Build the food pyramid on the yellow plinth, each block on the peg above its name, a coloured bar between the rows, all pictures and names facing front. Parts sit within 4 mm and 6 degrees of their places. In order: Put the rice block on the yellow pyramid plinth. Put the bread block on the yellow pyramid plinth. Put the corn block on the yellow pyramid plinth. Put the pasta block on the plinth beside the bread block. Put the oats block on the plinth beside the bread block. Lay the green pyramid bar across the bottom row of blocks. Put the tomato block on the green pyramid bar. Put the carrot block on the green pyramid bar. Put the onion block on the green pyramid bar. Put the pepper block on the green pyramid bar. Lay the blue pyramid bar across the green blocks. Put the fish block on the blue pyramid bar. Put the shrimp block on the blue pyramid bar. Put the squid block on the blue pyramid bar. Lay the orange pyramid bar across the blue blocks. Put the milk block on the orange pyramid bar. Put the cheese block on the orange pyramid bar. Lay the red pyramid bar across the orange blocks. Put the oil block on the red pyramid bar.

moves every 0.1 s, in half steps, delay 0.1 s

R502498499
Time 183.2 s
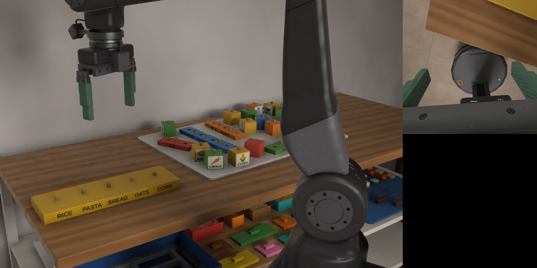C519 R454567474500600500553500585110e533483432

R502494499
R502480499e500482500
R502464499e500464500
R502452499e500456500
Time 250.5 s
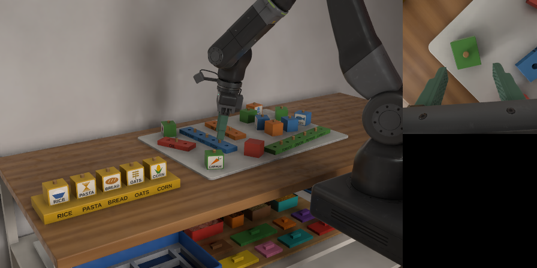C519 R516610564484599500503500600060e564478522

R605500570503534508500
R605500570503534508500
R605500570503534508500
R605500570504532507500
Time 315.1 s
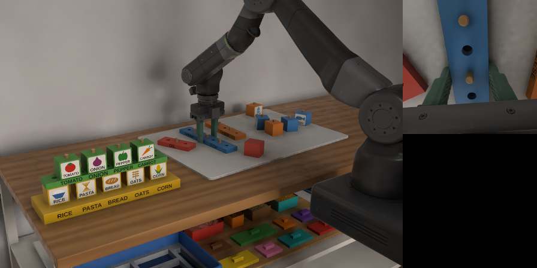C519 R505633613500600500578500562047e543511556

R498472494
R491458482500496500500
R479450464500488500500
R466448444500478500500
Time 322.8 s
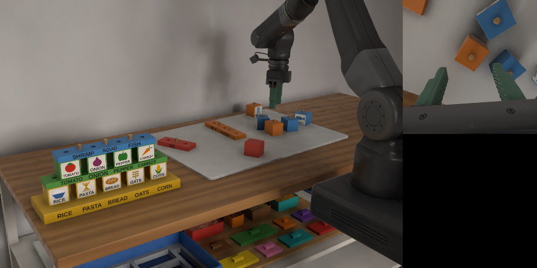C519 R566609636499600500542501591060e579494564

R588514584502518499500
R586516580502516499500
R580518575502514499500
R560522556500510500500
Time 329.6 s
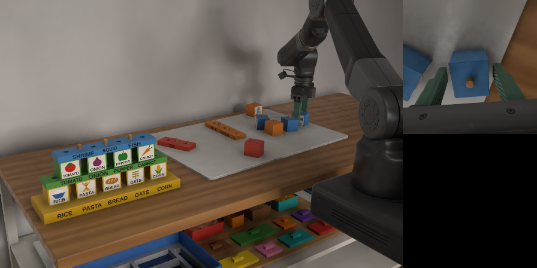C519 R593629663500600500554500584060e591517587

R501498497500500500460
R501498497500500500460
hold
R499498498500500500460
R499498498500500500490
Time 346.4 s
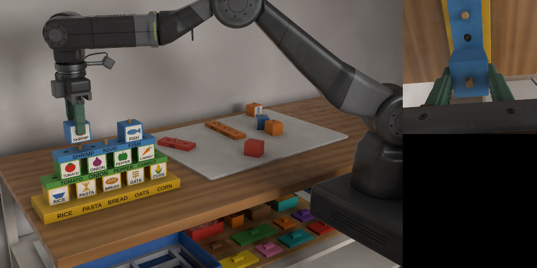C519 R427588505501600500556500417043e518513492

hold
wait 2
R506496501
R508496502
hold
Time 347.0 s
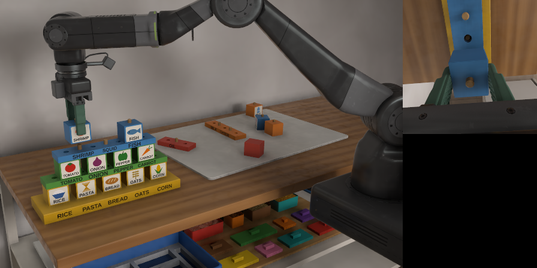C519 R428588505501600500556500417043e518513492

hold
hold
R503504501
R503510501498500501500
R503514501
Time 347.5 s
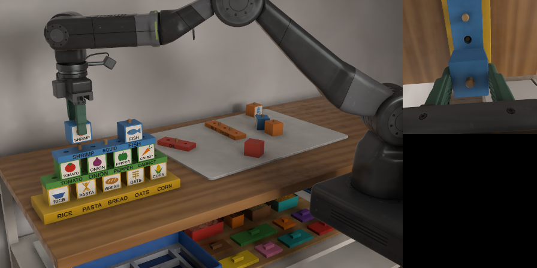C519 R428589506501600500556500417043e518512492

R503514501
R504514499
R503512498
R503510498
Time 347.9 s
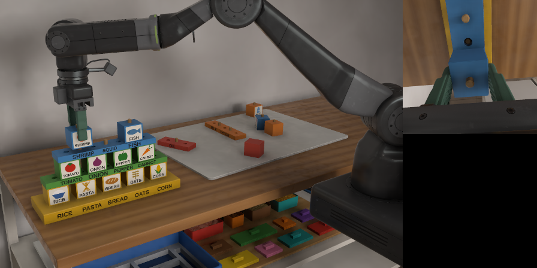C519 R428592506500600499556499417043e518513493

R503508501
hold
hold
hold
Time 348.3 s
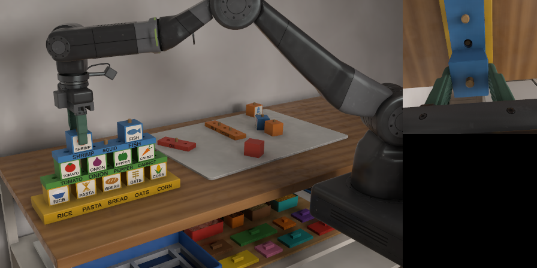C519 R428594506500600500556500417043e517514493

R503500498500500500517
hold
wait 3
R503498501
R504480502
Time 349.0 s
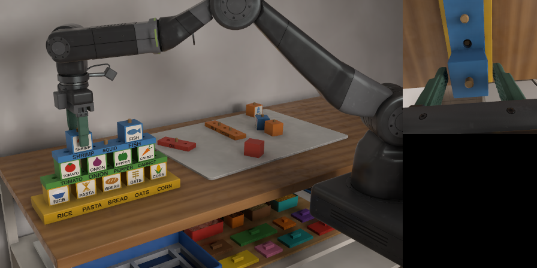C519 R428595505500600499556499417060e517514493

R504450502
R518428517501498502500
R543422544501492502500
R565438570500488500500
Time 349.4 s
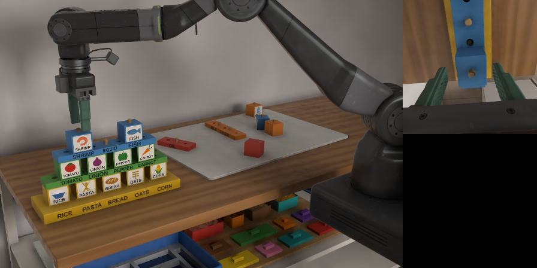C519 R430584508500600500557500418060e520510493

R579468585500486500500
R583496591500482500500
R584512593500482500500
R584520593499482498500
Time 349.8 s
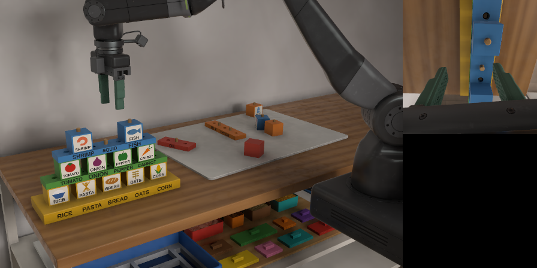C519 R447579528499600500567500425060e532496502

R586522592502480499500
R583522591502480499500
R583524591502480499500
R584526593500478500500
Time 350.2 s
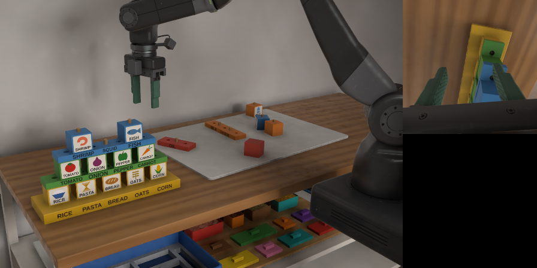C519 R465584548500600500577500436060e541489511

R586524592500478500500
R585524590502478499500
R583524591502478499500
R583524591500478500500
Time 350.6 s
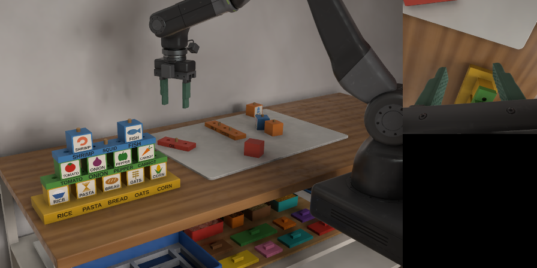C519 R484590569500600500587500450060e548486520

R584524593500478500500
R584524593502478499500
R583524591502478499500
R585524590500478500500
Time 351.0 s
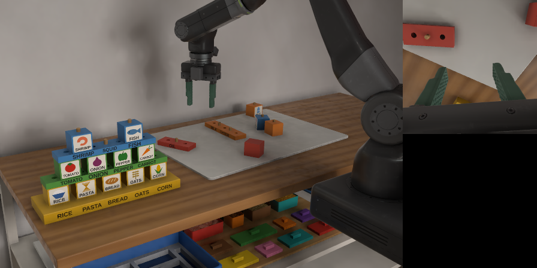C519 R502596589500600500594500466060e554486531

R583524591500478500500
R583526591502478499500
R583526591502480499500
R583524591500480500500
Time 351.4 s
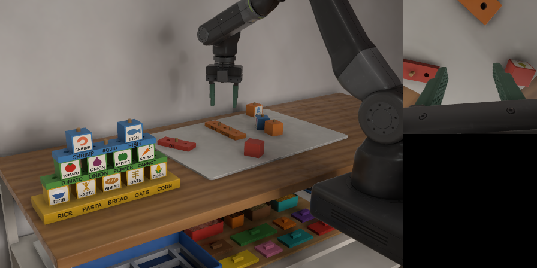C519 R520602610500600500598500482060e559489544

R582524592501480502500
R583526591503482501500
R582526590502482499500
R578526587502484499500
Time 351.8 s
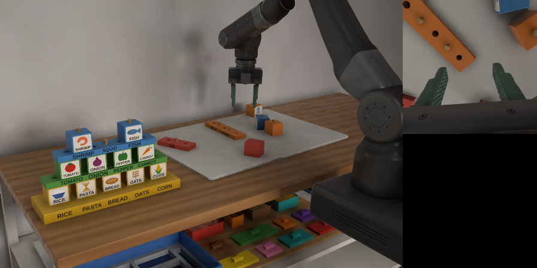C519 R538608631500600500600500497060e565495558

R576528584502486499500
R565528570500488500500
R547528550
R527520527502498499500
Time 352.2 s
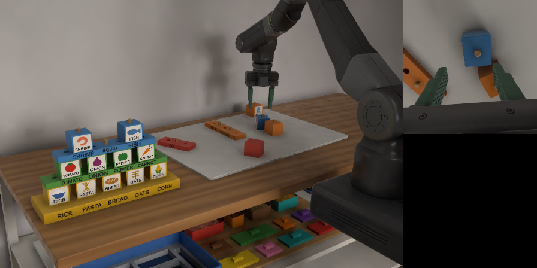C519 R554614648500600499600500507060e571504571

R511508510
hold
hold
hold
hold
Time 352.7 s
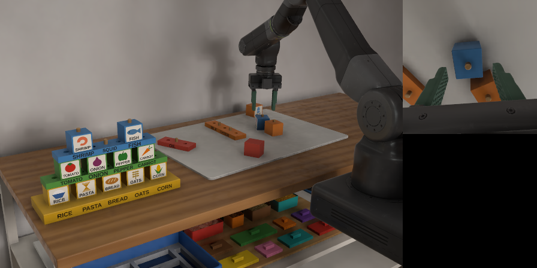C519 R556617650500600500600500507060e572507574

R497498495
hold
R498498497
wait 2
R501514497
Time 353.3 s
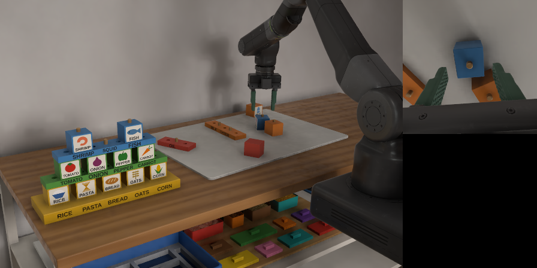C519 R556617650500600500600500507060e572507574

R501530497
R500540500
R500542500
R501536497
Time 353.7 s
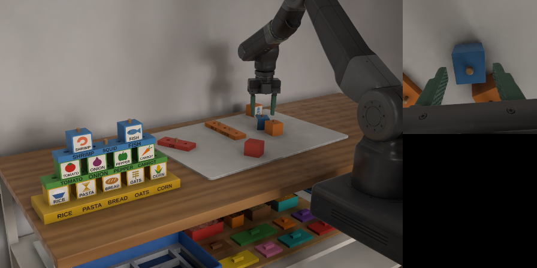C519 R556622650500600500600500507060e571510576

R501526497
R501512497
hold
hold
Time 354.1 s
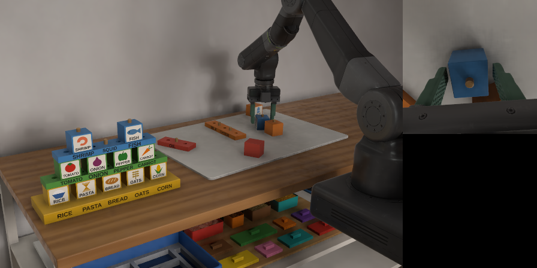C519 R556629650500600500600500507060e570513578

R499498498500500500460
R499498498500500500460
R501498497500500500460
hold
hold
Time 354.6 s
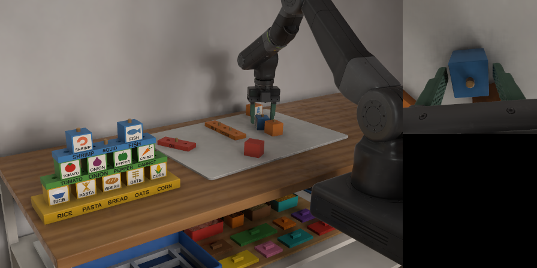C519 R556629650500600500600500507060e570513578

R499498498500500500460
R499496498500500500490
R501480497500500500490
R501458497501500502490
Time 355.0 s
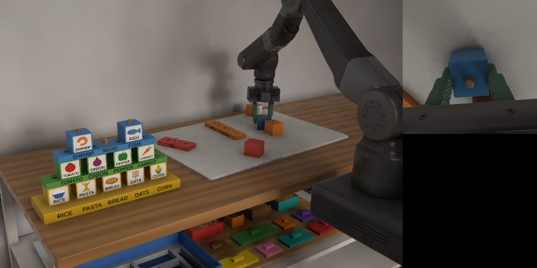C519 R555628650500600500600500507043e570513578

R497438495
R491426487500498500500
R475416469499488498500
R459414448500478500500
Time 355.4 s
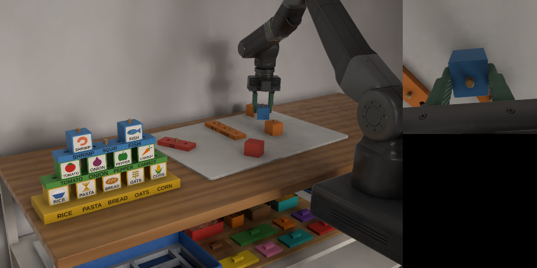C519 R555616649500600500600500508043e572506573

R444424429500470500500
R434438417500466500500
R426452412500464500500
R425458410500464500500
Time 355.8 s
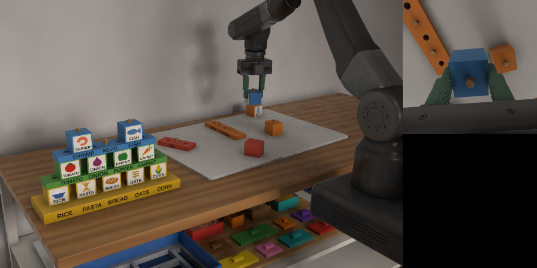C519 R543600635500600501596500529043e569494559

R425464408500462500500
R425468408498458501500
R425470408498458501500
R425470408500458500500
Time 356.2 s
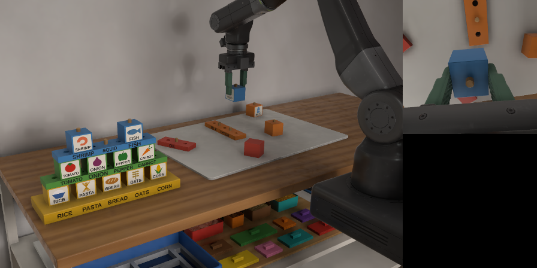C519 R526592615500600501583500556043e565486545

R425468408500456500500
R424468409500456500500
R425470408498456501500
R425470408498454501500
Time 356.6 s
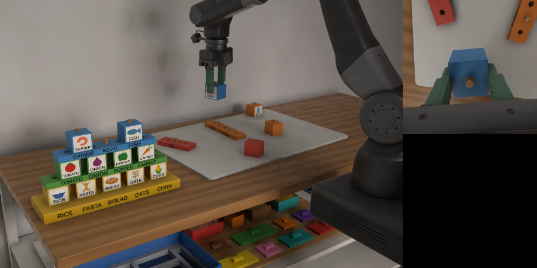C519 R509586595500600501560499580043e561482532

R427468409500454500500
R427468409500456500500
R427468409498456501500
R427470409498456501500
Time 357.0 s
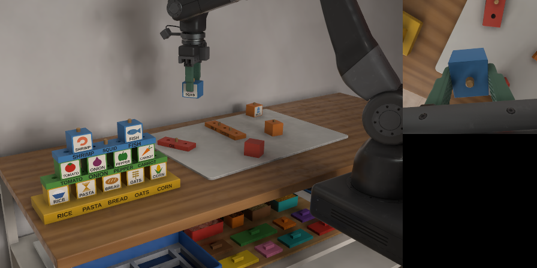C519 R492579574500600501529499596043e557481522

R427470409498456501500
R425468408500456500500
R425468408500458500500
R428470408498460501500
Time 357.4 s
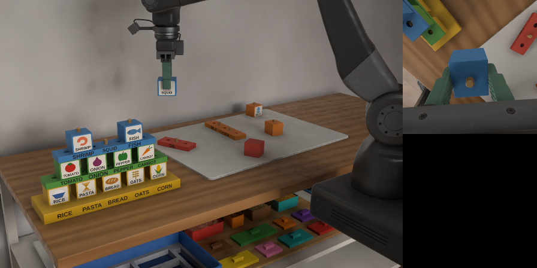C519 R475572554500600500495500600043e552482513

R428470408498462501500
R427468409500462500500
R427468409500464500500
R428476411498466501500
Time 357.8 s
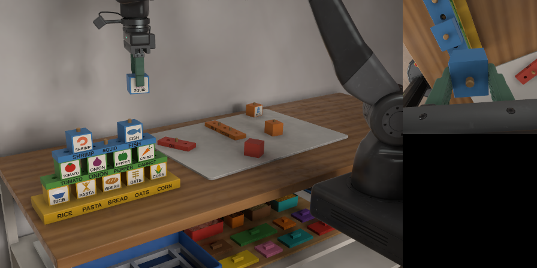C519 R458566534500600500465500594043e543487505

R436512420498472501500
R449554433498478501500
R469586460
R490596485
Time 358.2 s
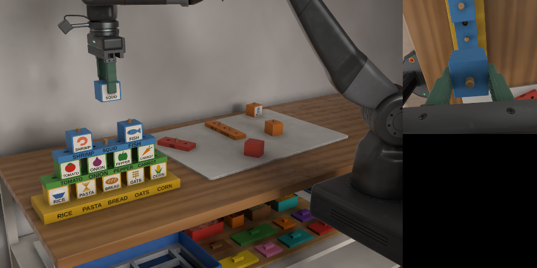C519 R443569516501600500445501584043e532495498

R502582499501500502500
R506558501
R504530499
hold
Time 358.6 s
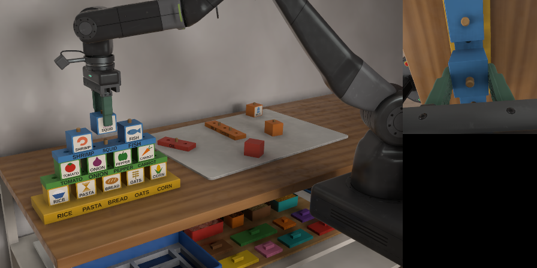C519 R441587515500600500444500583043e528500497

hold
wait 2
R504498502
R506498501
R506496501
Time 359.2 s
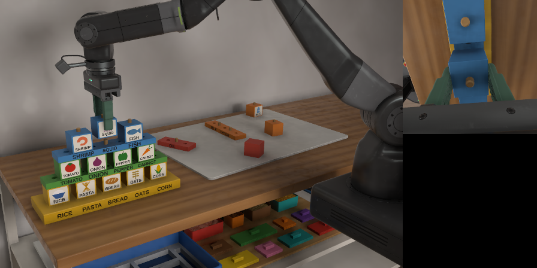C519 R441588515500600500444500583043e528500497

hold
hold
hold
R503504501
R503510501
